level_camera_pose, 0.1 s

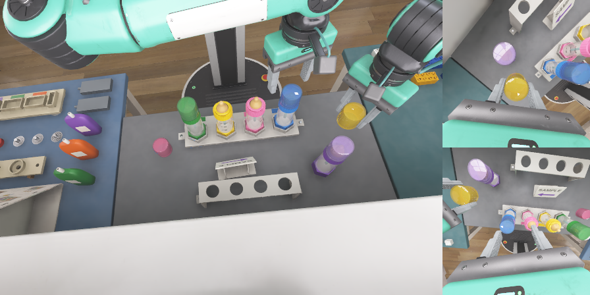R 103 417 323, 0 100 0, -94 0 -35, 65. L 250 491 276, -13 99 -11, -62 0 78, 47. Base. Camera 672, -9 92 39, 100 9 0
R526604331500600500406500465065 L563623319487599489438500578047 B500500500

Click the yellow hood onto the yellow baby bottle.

R516604319499600500406500465065 L549615325488599488429500571040
